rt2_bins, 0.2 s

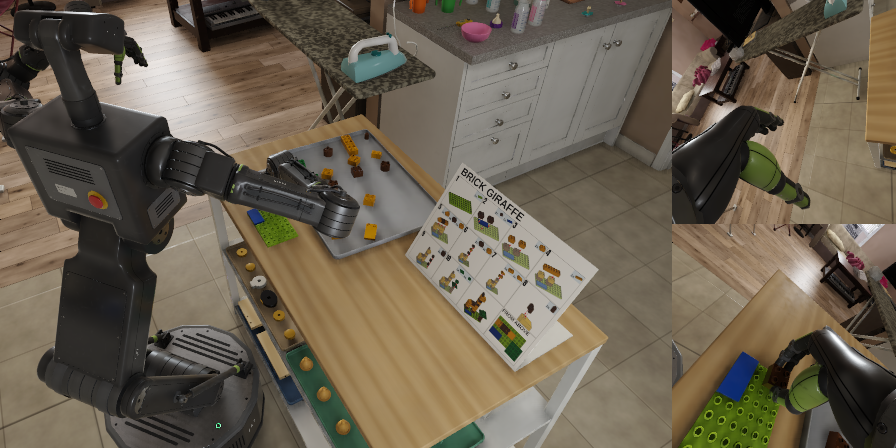R 369 -195 42, 1 0 -100, 64 76 0, 26, tips 15 27 124, 24 67 125, 7 68 125, -10 43 56, -22 42 51. L 445 259 335, 0 0 -100, -100 0 0, 96, tips 15 12 123, 21 -106 124, 4 -106 125, -13 -107 122, -28 -104 102. Base. Camera -666 -820 1070, 68 27 -69, 36 -93 0

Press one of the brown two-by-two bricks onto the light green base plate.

0 128 128 128 128 128 128 226 128 128 128 128 128 128 128 128 128 128 128 128 128 128 128 128 128 128 128 128 128 0 128 128 128 128 128 128 128 128 128 128 128 128 128 128 128 128 128 128
